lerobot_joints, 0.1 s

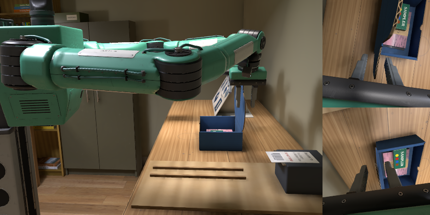R joints 86 22 -76 73 -91 88 -29, 712 -66 178, 4 23 -97, -98 18 1, 36. L joints 90 29 -84 55 110 -88 -75, 760 203 179, -9 -41 -91, -98 19 1, 36. Torso joints 634. Base. Camera 382 -1048 392, 5 98 -21, 100 -6 -3
{"right_j1.pos": 85.7, "right_j2.pos": 21.9, "right_j3.pos": -76.2, "right_j4.pos": 73.2, "right_j5.pos": -90.7, "right_j6.pos": 88.5, "right_j7.pos": -29.0, "right_grip.pos": 33, "left_j1.pos": 89.7, "left_j2.pos": 29.2, "left_j3.pos": -84.0, "left_j4.pos": 54.7, "left_j5.pos": 110.4, "left_j6.pos": -88.3, "left_j7.pos": -74.8, "left_grip.pos": 33, "t1.pos": 633.9, "forward.pos": 0.0, "left.pos": 0.0, "turn_left.pos": 0.0}

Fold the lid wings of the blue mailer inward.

{"right_j1.pos": 85.7, "right_j2.pos": 21.9, "right_j3.pos": -76.3, "right_j4.pos": 73.1, "right_j5.pos": -90.8, "right_j6.pos": 88.4, "right_j7.pos": -29.0, "right_grip.pos": 33, "left_j1.pos": 89.5, "left_j2.pos": 29.3, "left_j3.pos": -83.7, "left_j4.pos": 55.0, "left_j5.pos": 110.2, "left_j6.pos": -88.2, "left_j7.pos": -74.7, "left_grip.pos": 33, "t1.pos": 633.9, "forward.pos": 0.0, "left.pos": 0.0, "turn_left.pos": 0.0}
